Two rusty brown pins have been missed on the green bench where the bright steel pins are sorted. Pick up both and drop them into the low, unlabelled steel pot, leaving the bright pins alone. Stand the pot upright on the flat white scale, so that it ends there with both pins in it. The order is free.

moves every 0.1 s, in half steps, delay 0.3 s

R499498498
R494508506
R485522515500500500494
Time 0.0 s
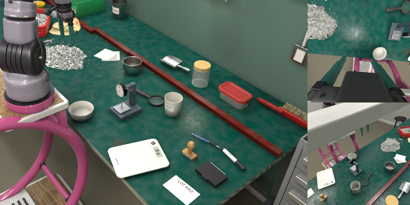C537 R410695616500600500565500424080e401557555

R475538530500506500500
R465554540500514500485
R462562544500524500500
R462560544502532499491
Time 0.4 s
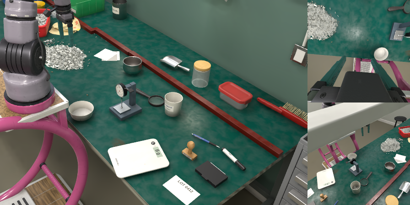C537 R407700619500600500563500422074e400559561

R464558543502536499500
R463558541500536500490
R462558544500536500500
R461556544503536501491
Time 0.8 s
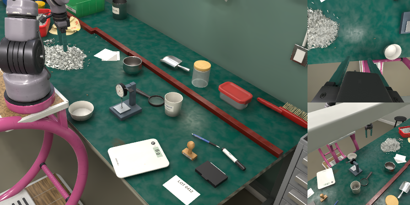C537 R399714629500600500544499410056e395568578

R459554545503536501500
R457550546502536499491
R457550546502536499500
R455548547500536500496
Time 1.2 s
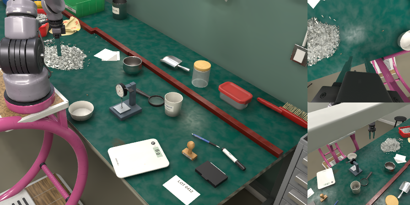C537 R391727639500600500518500402037e387579591

R459550545500536500500
R459552545503534501500
R462558544503534501500
R466564537502536499500
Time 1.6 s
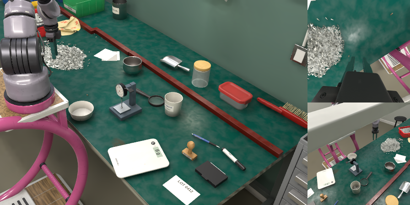C537 R381739650500600499490499400024e377592600

R472572529502528499500
R479576520503514501500
R489564513501506502500
R496544505
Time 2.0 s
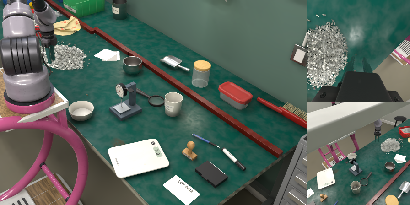C537 R374753659500600500466500406024e368607608

R500522500
R499506498
hold
hold
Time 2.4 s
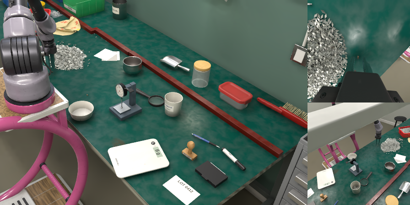C537 R373764661500600500464499407024e368616613

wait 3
R501496497
hold
R499496498
hold
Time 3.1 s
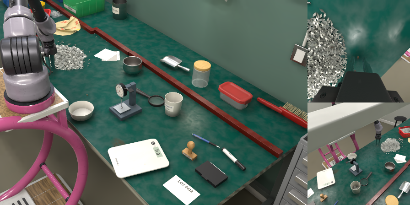C537 R373764660500600500464500407024e368616613

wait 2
R500502500
R500508500
R498510501
R498508501
R498508501
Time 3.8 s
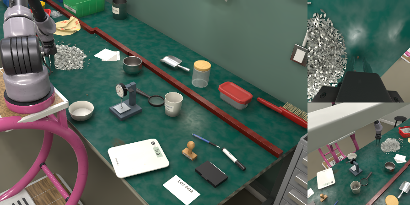C537 R373765661500600500464500407024e368617613

R500506500
R499504498
R499504498
R499504498
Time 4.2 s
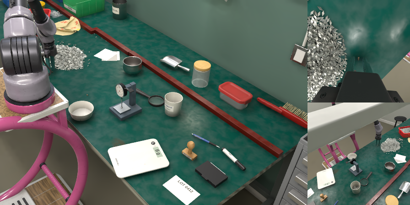C537 R372767661500600500464500407024e368619614

R501504497
R501504497
R499498498
hold
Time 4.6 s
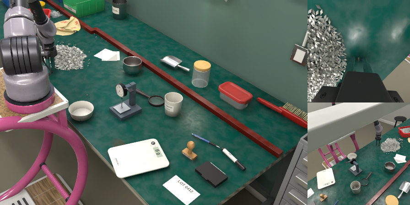C537 R372768661500600500464500407024e367620614

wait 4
R502496499
R502496499500500500476
hold
hold
hold
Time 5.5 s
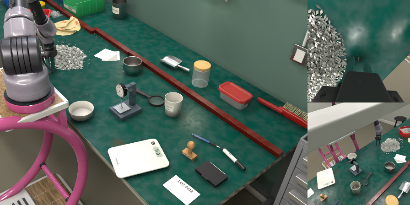C537 R372768661500600500464500407024e368620614

hold
hold
hold
hold
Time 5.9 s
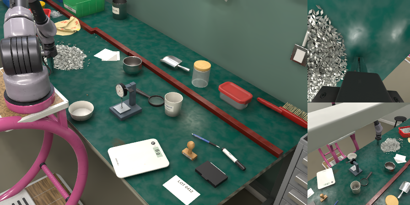C537 R372768661500600500464500407004e368620614

R506480499
R516462500
R540452506
R564450508500502500500
R582452512500504500500
R590458514499506498500
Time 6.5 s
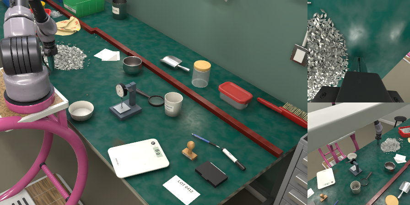C537 R375763662500600500464500407004e370615613

R595464514499506498500
R596468513500506500500
R597470515500506500500
R597472515500506500500
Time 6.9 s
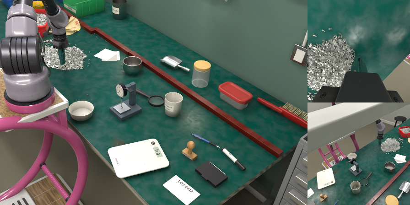C537 R393754665500600500461500408004e382609612

R596472513500506500500
R598474512502508499500
R598476512502508499500
R599478510500506500500
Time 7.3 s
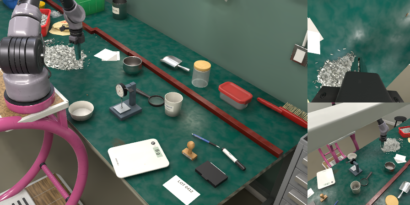C537 R415748668500600500456500410004e395607612

R600480507500506500500
R600482507500506500500
R600486507502506499500
R600492507502506499500
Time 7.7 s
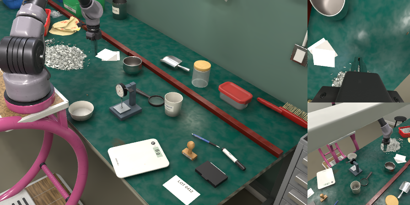C537 R437743671500600500452500412004e408608612

R600498504500506500500
R599504502500506500500
R591514500
R578522501
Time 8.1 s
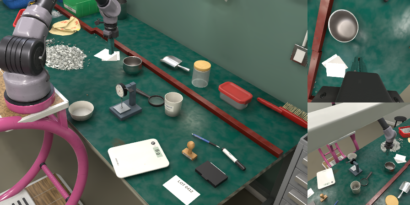C537 R459741673500600500448500415004e421614612

R553526501
R528526501
R511514499
R502502499
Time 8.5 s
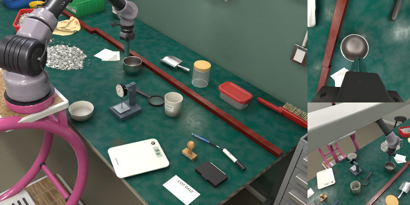C537 R478745673500600500446500416004e432623612

hold
hold
R499498498
hold
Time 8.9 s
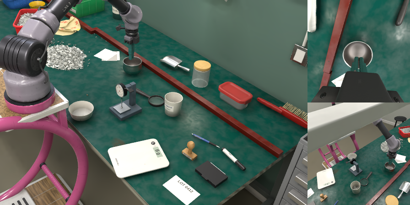C537 R481748673500600500446500416004e433625613

R497498499
hold
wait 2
R496516497
R496536497500500500520
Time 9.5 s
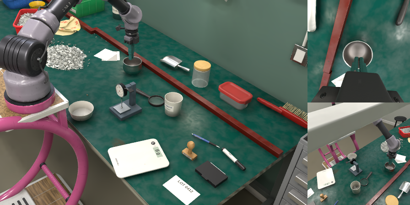C537 R481749673500600500446500416004e433625613

R497542499
R498534501
R497520499
hold
hold
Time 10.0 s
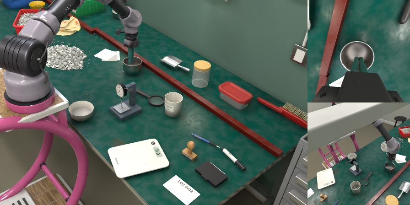C537 R480756673500600500446500416004e434631614

hold
hold
hold
R498476496
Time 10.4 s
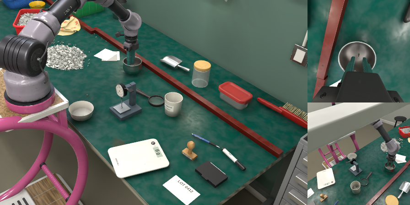C537 R480758673500600500446500416024e434632614

R496454493
R490438482500502500500
R479436466500504500500
R467446448500506500500
R455464431499506498500
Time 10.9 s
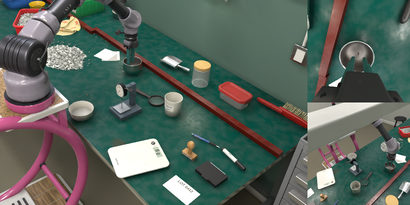C537 R479752672500600500446500416024e432624613

R444486419499508498500
R433500416500508500500
R431512415498508501500
R430516418498508501500
